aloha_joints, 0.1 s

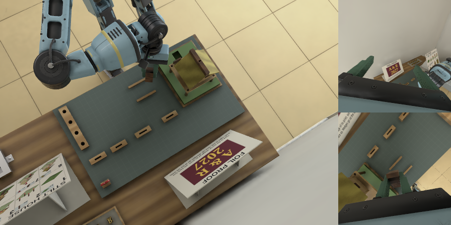R joints 93 52 -84 131 64 -102 125, 394 -246 135, 21 -23 -95, -73 -68 0, 25. L joints 112 47 -60 128 60 -49 -142, 461 44 522, 65 -75 -14, -76 -62 -19, 110. Torso joints 469. Base. Camera 725 -606 1310, -15 25 -96, 70 71 8
[1.951, 0.813, -1.045, 2.240, 1.040, -0.854, -2.486, 1.00, 1.624, 0.901, -1.474, 2.292, 1.113, -1.780, 2.175, 0.23, 0.469, 0.000, 0.000, 0.000]

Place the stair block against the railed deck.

[1.944, 0.815, -1.048, 2.241, 1.036, -0.851, -2.485, 1.00, 1.654, 0.795, -1.485, 2.298, 1.125, -1.785, 2.116, 0.00, 0.471, 0.000, 0.000, 0.000]
